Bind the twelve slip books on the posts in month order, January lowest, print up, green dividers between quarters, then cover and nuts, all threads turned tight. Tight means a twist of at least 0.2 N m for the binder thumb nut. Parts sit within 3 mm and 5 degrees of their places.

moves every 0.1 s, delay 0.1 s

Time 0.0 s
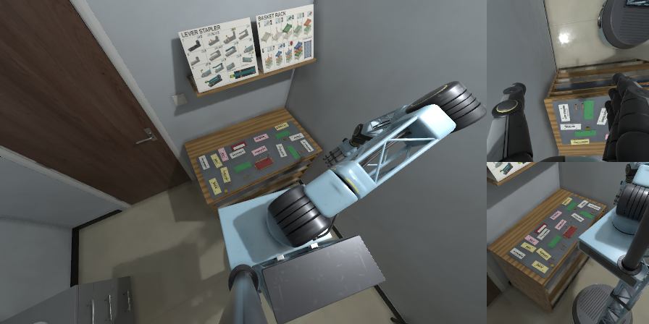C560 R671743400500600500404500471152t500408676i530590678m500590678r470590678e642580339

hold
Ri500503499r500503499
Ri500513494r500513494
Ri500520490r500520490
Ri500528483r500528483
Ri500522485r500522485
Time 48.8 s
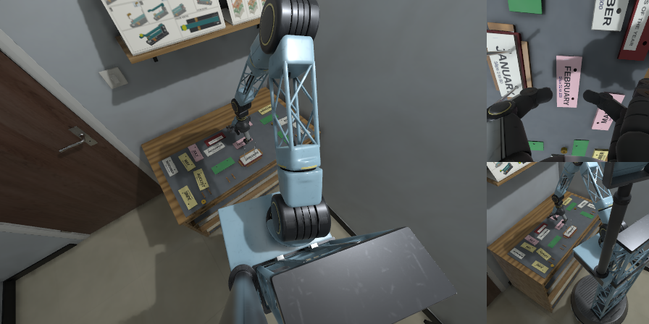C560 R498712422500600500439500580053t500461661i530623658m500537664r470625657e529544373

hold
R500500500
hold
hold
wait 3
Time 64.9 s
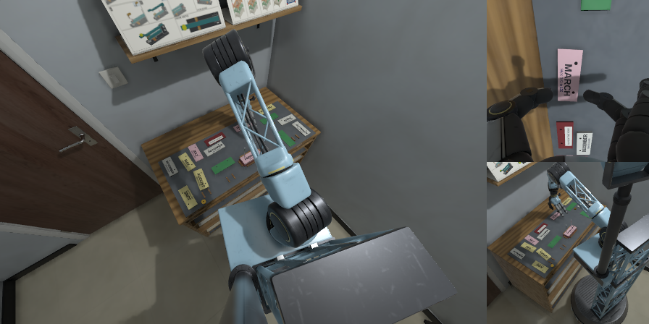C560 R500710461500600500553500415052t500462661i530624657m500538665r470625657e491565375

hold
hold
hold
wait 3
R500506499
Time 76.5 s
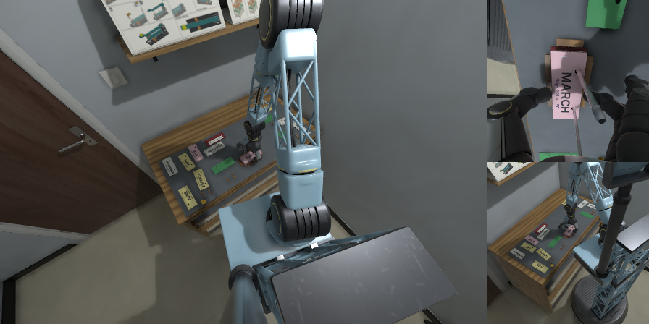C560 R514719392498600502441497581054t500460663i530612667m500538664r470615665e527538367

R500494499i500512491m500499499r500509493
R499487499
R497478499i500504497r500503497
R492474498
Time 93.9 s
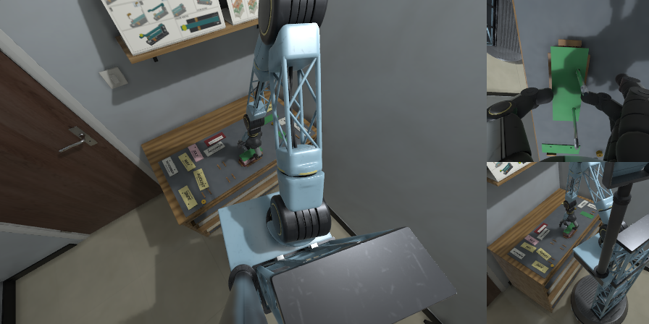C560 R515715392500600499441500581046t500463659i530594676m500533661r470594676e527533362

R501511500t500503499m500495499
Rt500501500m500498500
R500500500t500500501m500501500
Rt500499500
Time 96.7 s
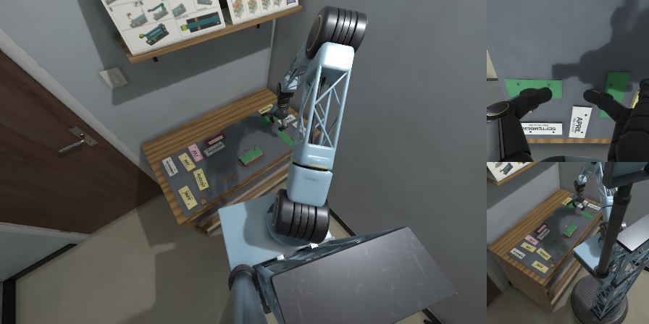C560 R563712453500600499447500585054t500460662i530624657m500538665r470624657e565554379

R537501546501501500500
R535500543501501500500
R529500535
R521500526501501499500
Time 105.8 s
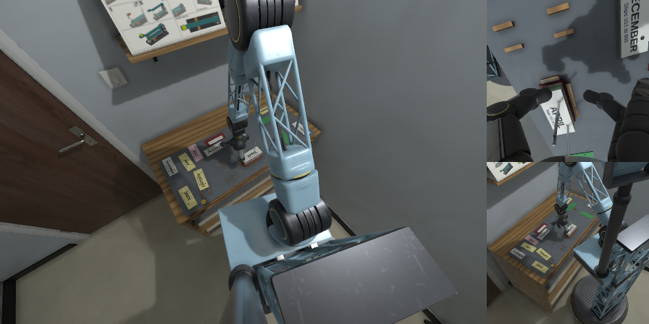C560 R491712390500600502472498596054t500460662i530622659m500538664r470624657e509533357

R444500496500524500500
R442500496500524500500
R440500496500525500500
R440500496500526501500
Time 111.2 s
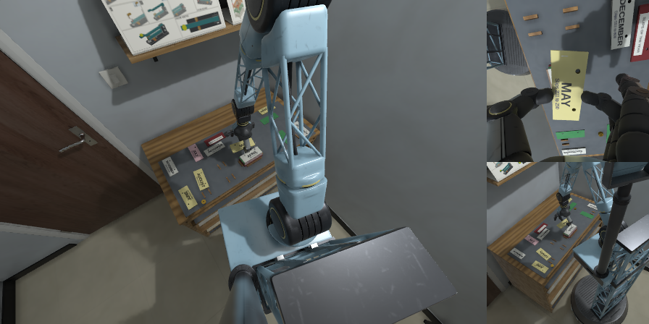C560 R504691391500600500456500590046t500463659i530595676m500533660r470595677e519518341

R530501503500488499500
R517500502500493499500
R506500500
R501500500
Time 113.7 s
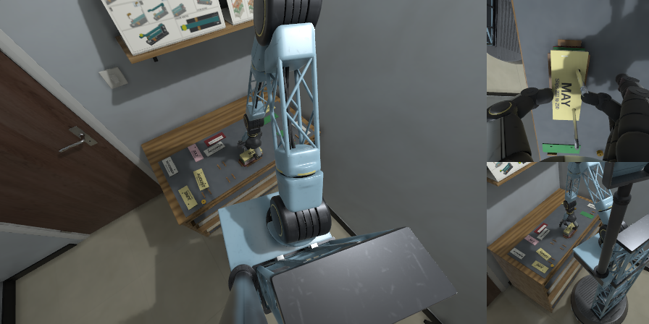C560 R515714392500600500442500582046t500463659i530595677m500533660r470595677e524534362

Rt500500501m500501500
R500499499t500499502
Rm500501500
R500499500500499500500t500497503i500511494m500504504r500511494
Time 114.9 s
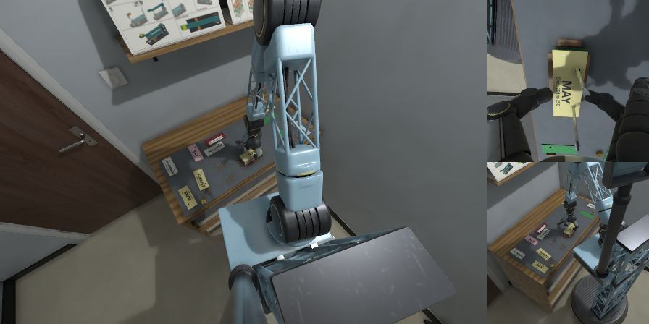C560 R514712392500600500441500581053t500461662i530619662m500538664r470622659e525530359

R494455495500497500500r500504496
R486458490500493500500i500504496
R473472481499488500500
R463486472499482500500i500503497r500505496
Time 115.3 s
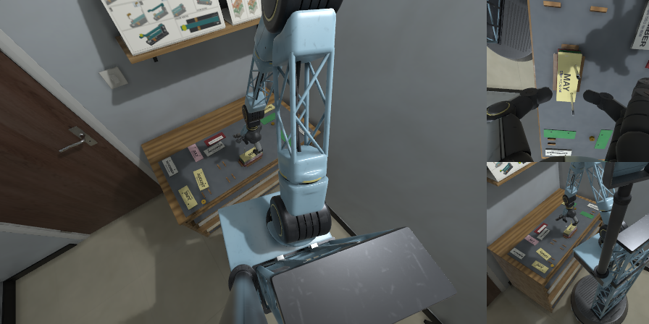C560 R510694389500600501436499577054t500460663i530622659m500538664r470621660e526519344

R454496466500478500500i500503497
R451499462500476500500r500503497
R449500461499476500500
R450500462499476500500
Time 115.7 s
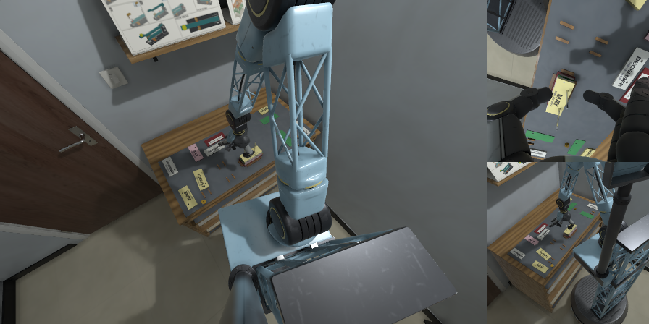C560 R494692376500600501417500556053t500461663i530621660m500538664r470625657e518516338

R450501462500476501500i500503497
R449503461500476501500
R450508462499476500500
R450512462499476500500i500503497
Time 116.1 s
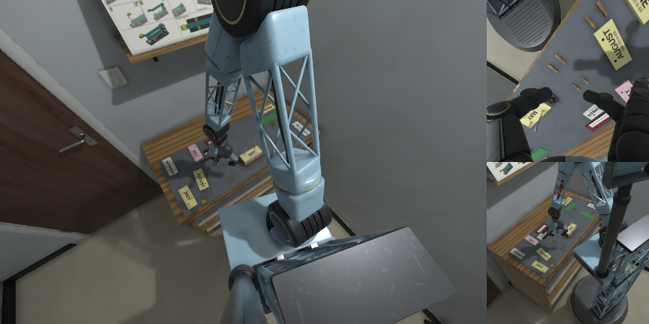C560 R472692360500600501403500523053t500461663i530620661m500538664r470625656e506517332

R450516462499476501500
R450518462500476501500i500503497
R450520462500475501500i500503497
R450520462500475501500i500503497
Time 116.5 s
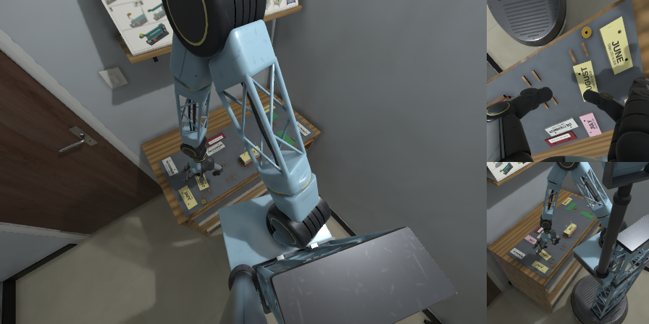C560 R448700341500600501402501482053t500461663i530618663m500538664r470625656e485524327

R452519462500477500500i500503497
R454518464500478500500
R461516471500481501500
R472513479499486501500
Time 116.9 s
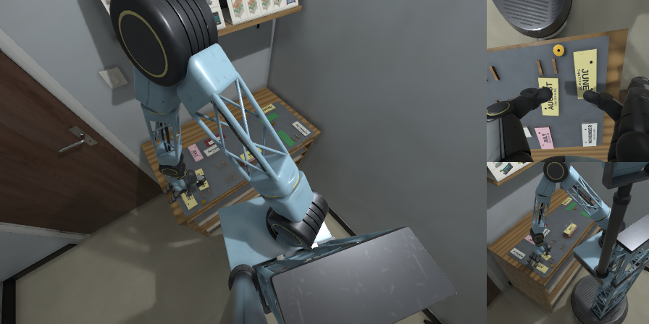C560 R430707327501600501412501453053t500461663i530616664m500538664r470625656e472531324

R485508488499492501500i500506495
R494503495500497501500
hold
R500500500i500505496
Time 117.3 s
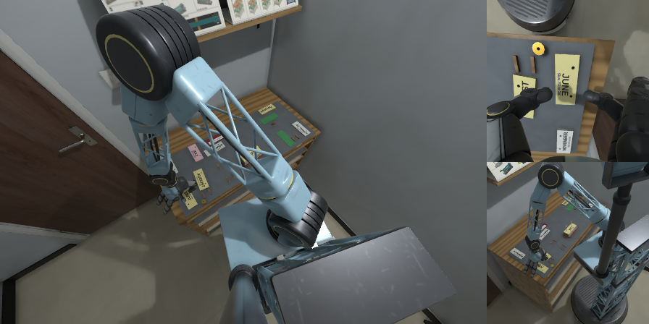C560 R422711321500600500419501441053t500461663i530617663m500538664r470625656e466535322

Ri500505496
Ri500505496
Ri500504496
R501499500
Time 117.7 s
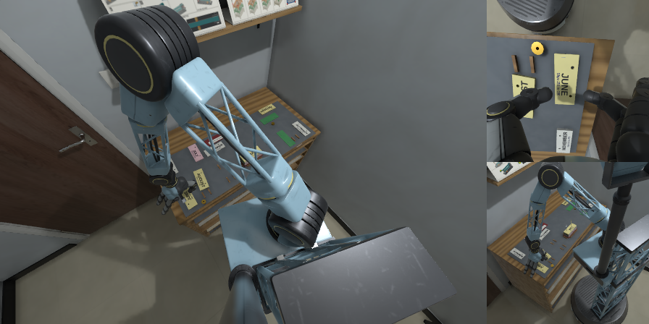C560 R422711321500600500419500441053t500461663i530622659m500538664r470625656e466535322

Ri500503497
hold
hold
R500515504i500504496
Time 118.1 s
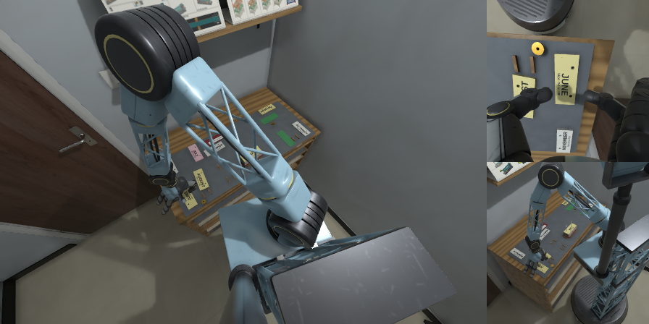C560 R422711321500600500419500441053t500461663i530622659m500538664r470625656e466535322

R499531508
R499536508
R499529505i500503497
R500517502
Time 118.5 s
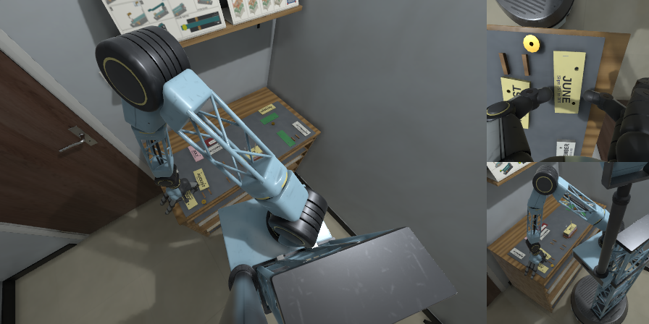C560 R422723323500600500419500441053t500461663i530622660m500538664r470625656e459543324

R501508501t500501497i500503497m500498497
R500504500t500504495m500495496
R501503499m500495496
R500502500t500503497m500496498
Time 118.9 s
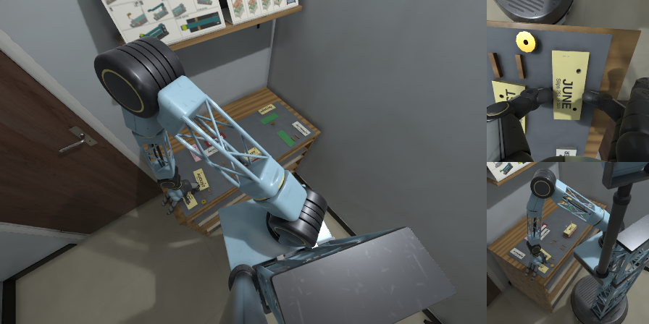C560 R421727324500600500419500441048t500463660i530621660m500534661r470625656e455547324

Rt500502499m500501500
Rt500500502i500503497m500498499r500498501
Rt500502502i500499500m500495498r500493506
Ri500497502r500493506
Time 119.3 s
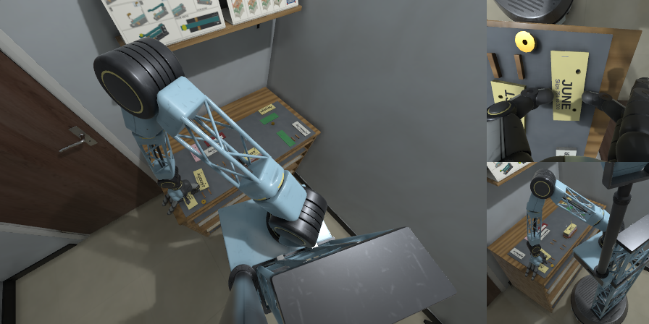C560 R421727324500600500419500441046t500464659i530619662m500533660r470623658e455547324

R501495500t500503499i500496503r500493506
R501488500i500498501r500492506
R503473502500501500500i500499500m500494499r500492506
R507459504500503500500i500499500r500492505
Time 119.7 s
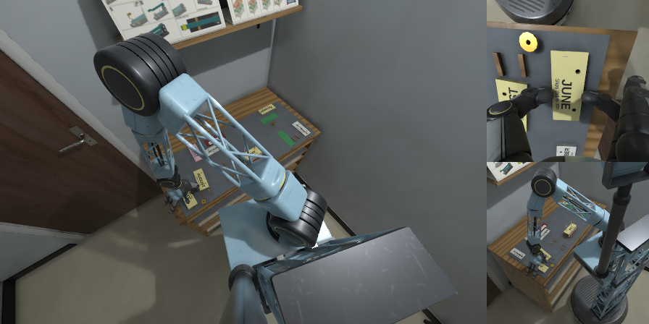C560 R422724324500600500419500441046t500464660i530610669m500533660r470615665e456546324

R517449513500509500500i500501500m500494498r500492505
R529446521499514500500t500504498i500502499r500492505
R540448529499519500500r500492505
R548452535499523500500i500500499r500492505
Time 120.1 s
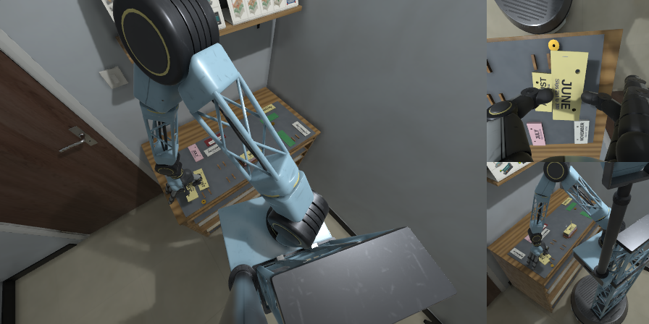C560 R430702330500600500411500454046t500463659i530609670m500533660r470605671e474530325

R551465537500525499500i500499501m500494498r500493504
R552479538500526499500i500498501
R552491538499526499500i500495503r500498501
R553497539499525499500t500504498i500496502r500499500
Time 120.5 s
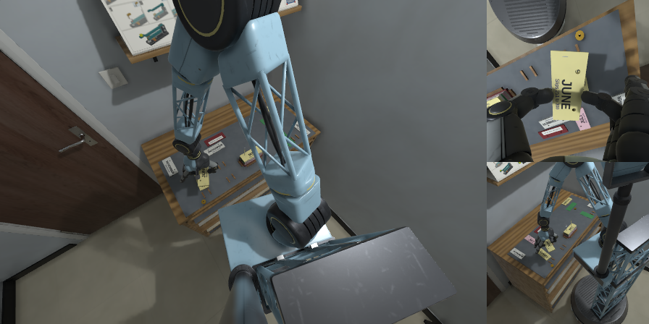C560 R452689346499600501401499489046t500463659i530607671m500533660r470598675e497517326

R554500539500525500500i500496502
R553501538501526500500i500497502r500499500
R553502538500526499500i500496502r500498501
R553502539500525499500
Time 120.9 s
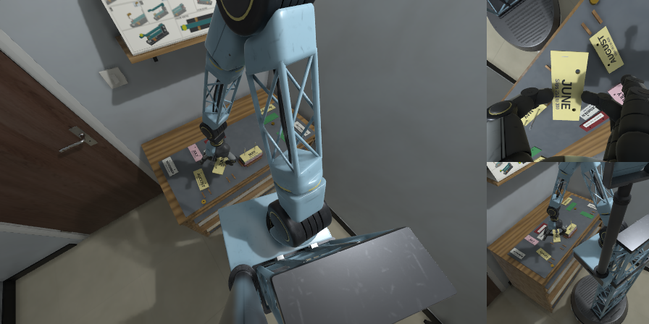C560 R475689362499600500404499527046t500463659i530602673m500533660r470596676e510515331

R553502539500525499500
R553502538501525499500i500498501
R551502537501525499500
R550502536500524499500
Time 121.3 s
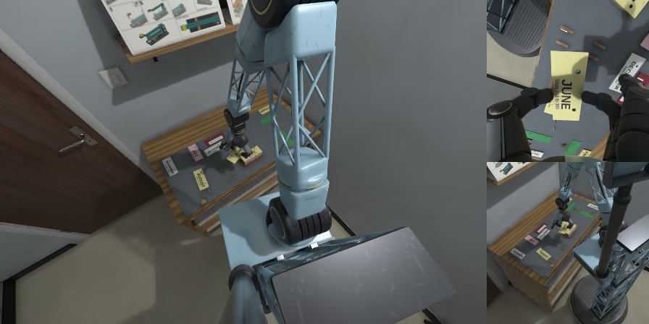C560 R497690379500600500421500561046t500463659i530599675m500533660r470595677e521516337

R543501531500520500500
R533501523501515500500
R519501514501509499500
R507501506500504499500
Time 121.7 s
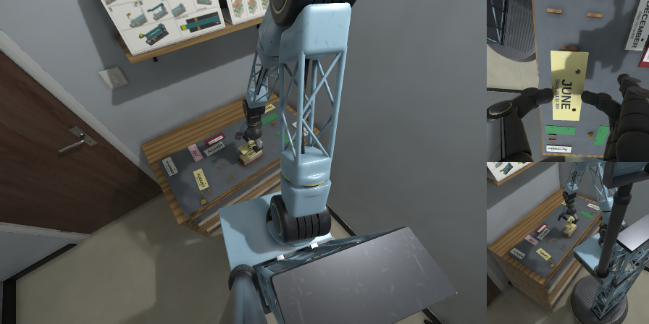C560 R513691391499600500440500580046t500463659i530598675m500533660r470595677e529518343

R502500502
hold
hold
R499500500501500500500
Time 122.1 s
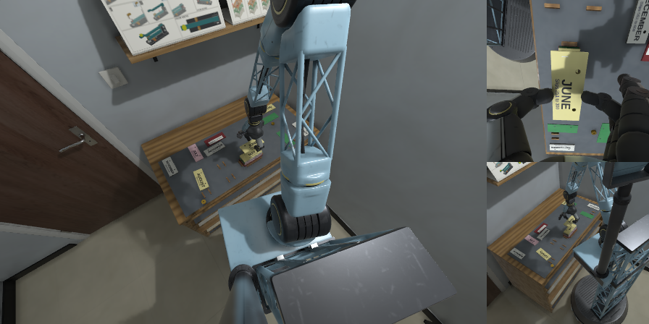C560 R515691392500600500442500581046t500463659i530598675m500533660r470595677e530518344

hold
hold
hold
R500501500
R500502500
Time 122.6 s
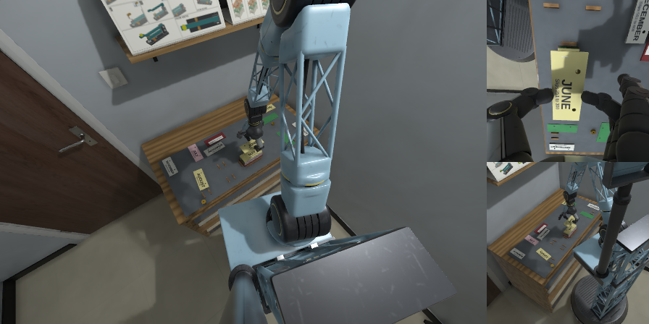C560 R515691392500600501442499581046t500463659i530598675m500533660r470595677e529518344

R500504500
R500506500
R500507499
R500507499
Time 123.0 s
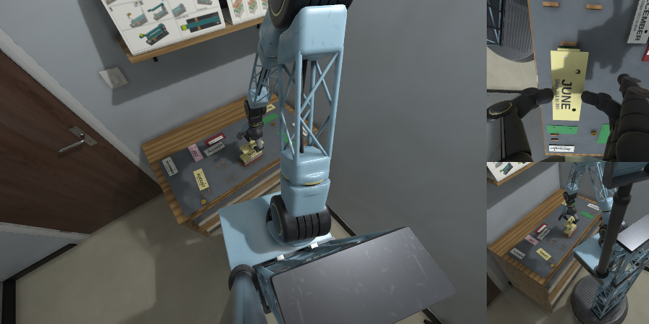C560 R515693392500600501442499581046t500463659i530598675m500533660r470595677e529519345

R500508500
R500511500
R500520500
R500529500
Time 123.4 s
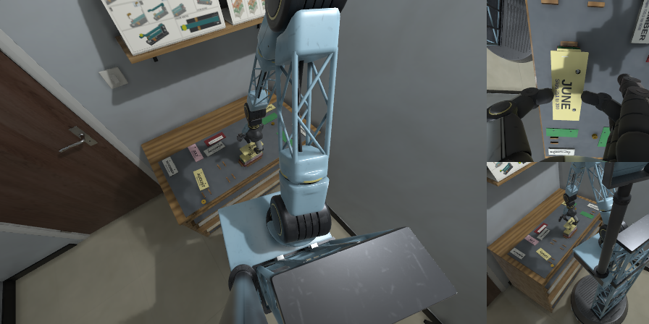C560 R515698392500600500442499581046t500463659i530598675m500533660r470595677e528521348

R500534500
R500532500
R500523500
R500514500t500503498i500499500m500496499
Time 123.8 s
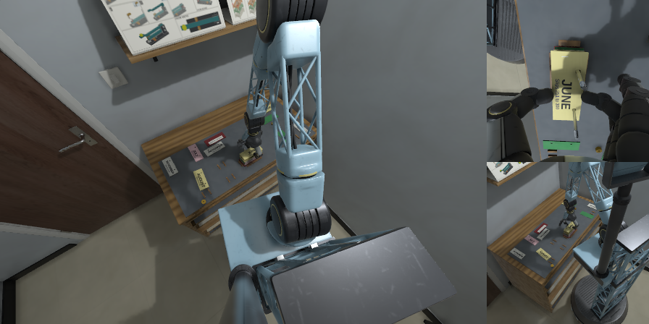C560 R514711392500600500442500581046t500463659i530598675m500533660r470595677e525531359

Rt500501500i500499500m500499500
Rt500500501i500501500m500501500
R500498499t500499502i500501500
R500498500m500501500
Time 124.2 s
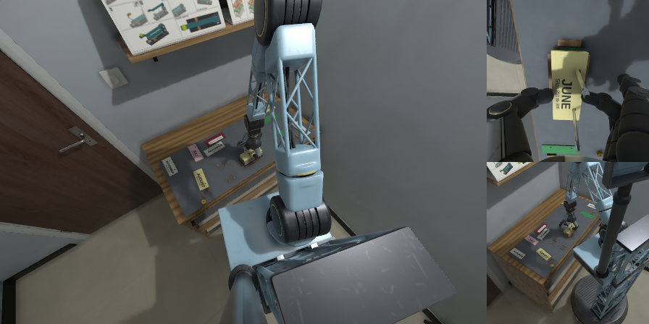C560 R514714392500600500442499581047t500463659i530598675m500533661r470595677e524533362

Rt500497503i500510494m500504504r500512493
R501499500t500499501i500515491r500517491
Ri500515490r500523485
Ri500514490r500517488
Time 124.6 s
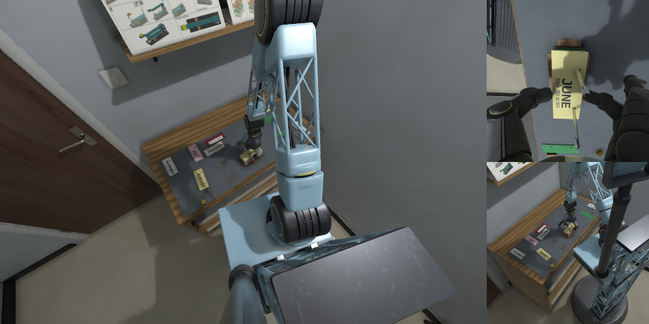C560 R515713392500600501442499581053t500461662i530609669m500537664r470608670e524533361

R500499500i500512490m500499499r500512490
R500495500i500510492r500507494
R500487500t500499499r500504496
R503472502500498500500r500503498
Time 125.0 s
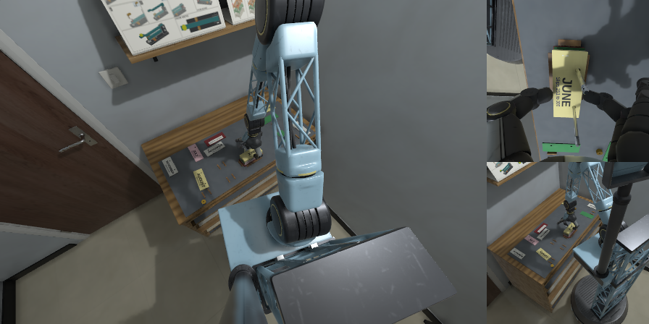C560 R515711392500600501442499581051t500462662i530623658m500537663r470622658e524532361

R508459505500494500500t500499500i500501499
R519458511499487500500
R530465518499479500500
R538480525500475500500
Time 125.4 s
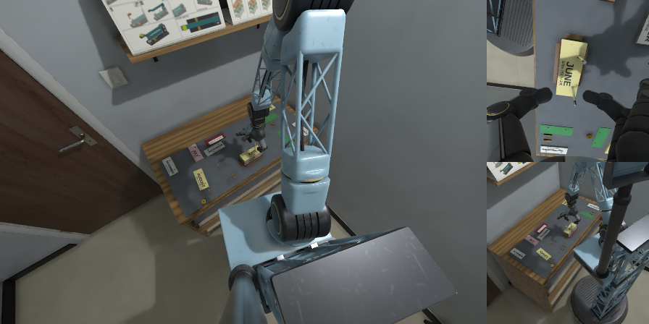C560 R522694397500600500428500569052t500461661i530625657m500536663r470625657e537521349

R541492525500473500500e538502504
R542499526500472500500e538508509
R543502527500471500500e540511510
R545504527500470500500
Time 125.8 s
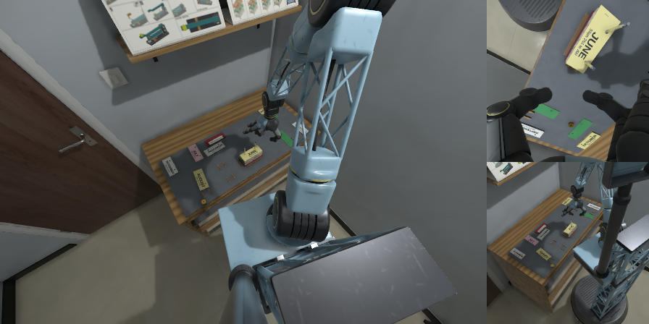C560 R538692406500600500408500539053t500461661i530625657m500536663r470625657e549522350

R549511529500467500500
R553521532500464500500
R556529534500463500500
R555534534501463500500
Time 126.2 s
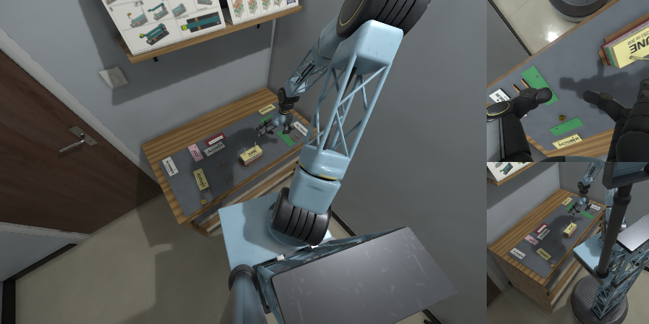C560 R559698419500600499401500489053t500461661i530625657m500536663r470625657e570531357

R547533529501468500500
R538529522501475500500
R523519514502484500500
R511510507502492499500
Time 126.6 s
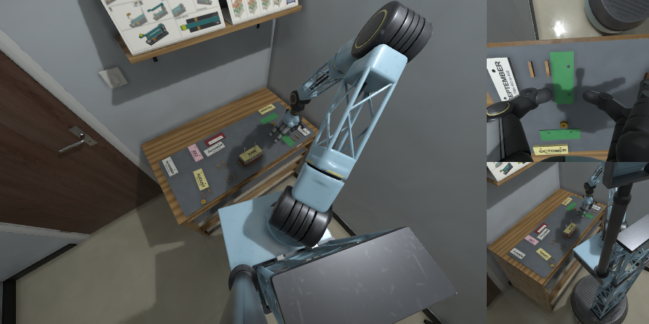C560 R578711431499600499415499448053t500461661i530625657m500536663r470625657e590548364

R502503502501497499500
hold
hold
hold
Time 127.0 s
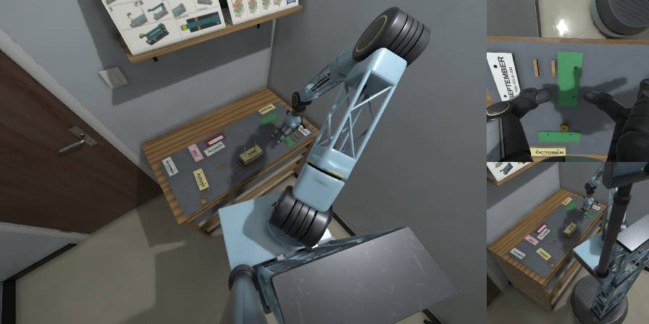C560 R580713432500600500417500444053t500461661i530625657m500536663r470625657e593551365

hold
hold
hold
R497516503
R495531505
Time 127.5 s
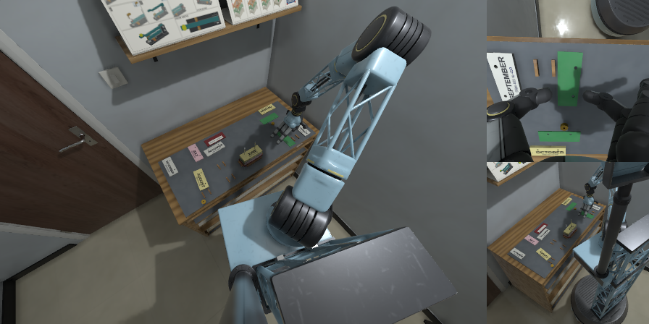C560 R579713432500600500417500444053t500461661i530625657m500536663r470625657e593550365

R495536505
R498528502
R498516500
R500508500t500502497m500498497
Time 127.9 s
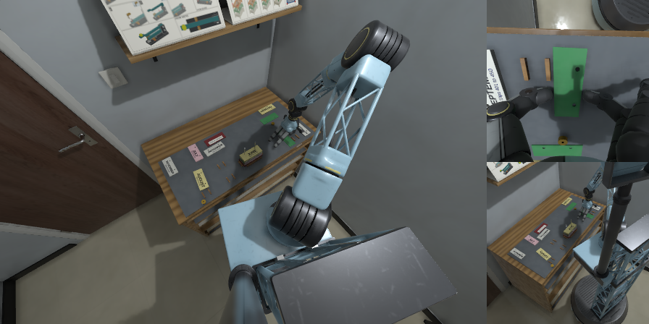C560 R578727434500600500417500444053t500461661i530625657m500536663r470625657e592561373

R500504500t500506497m500495497
R500504500t500505497
Rm500496499
Rt500499502m500499500
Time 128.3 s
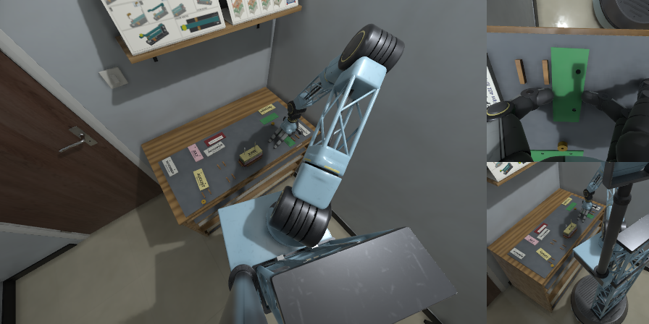C560 R578728434500600500417500444046t500464658i530625657m500533660r470625657e591561374

Rt500500502i500498502m500495499r500498501
Rt500501501i500493506m500494498r500495504
R499500500i500493506r500493506
R500496500t500503500i500492506m500493498r500492506
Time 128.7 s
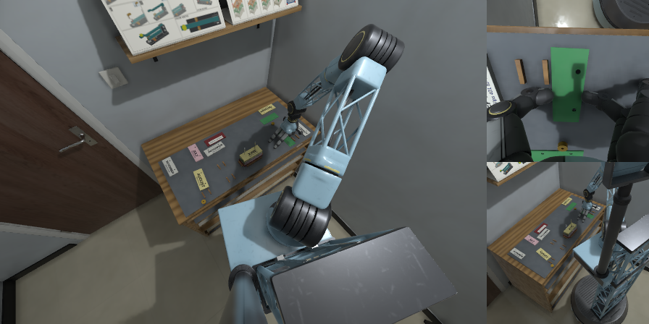C560 R578728434500600500417500444046t500463659i530623659m500533660r470622659e591561374

R499489500t500503499i500492506r500492506
R497472498500502500500t500504498i500492506r500492506
R492457495500506500500i500492505r500492505
R481447487500514500500i500492505r500492505
